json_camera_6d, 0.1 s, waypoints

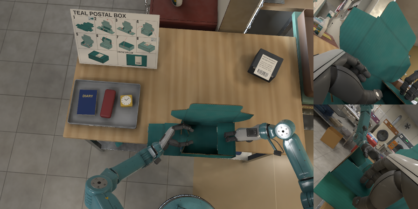R 328 150 1179, -28 28 92, -96 -12 -25, 31, tips 15 24 124, 22 70 125, 4 69 124. L 146 139 1191, 99 6 9, -5 99 -11, 34, tips 23 -24 124, 21 -73 125, 6 -73 125. Base. Camera 1249, 0 -31 -95
{"right": {"position": [0.328, 0.150, 1.179], "rotation": [-0.041, 0.952, -0.304, -0.959, -0.123, -0.255], "gripper": 0.031, "thumb": [0.015, 0.024, 0.124], "index": [0.022, 0.070, 0.125], "middle": [0.004, 0.069, 0.124]}, "left": {"position": [0.146, 0.139, 1.191], "rotation": [0.092, -0.102, -0.991, -0.053, 0.993, -0.107], "gripper": 0.034, "thumb": [0.023, -0.024, 0.124], "index": [0.021, -0.073, 0.125], "middle": [0.006, -0.073, 0.125]}, "base": [0.000, 0.000, 0.000]}

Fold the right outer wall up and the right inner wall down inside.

{"right": {"position": [0.326, 0.162, 1.230], "rotation": [-0.045, 0.949, -0.311, -0.999, -0.046, 0.004], "gripper": 0.031, "thumb": [0.015, 0.023, 0.124], "index": [0.021, 0.070, 0.125], "middle": [0.004, 0.069, 0.125]}, "left": {"position": [0.144, 0.142, 1.201], "rotation": [0.088, -0.120, -0.989, -0.051, 0.991, -0.125], "gripper": 0.035, "thumb": [0.015, -0.022, 0.124], "index": [0.021, -0.072, 0.125], "middle": [0.004, -0.073, 0.126]}, "base": [0.000, 0.000, 0.001]}
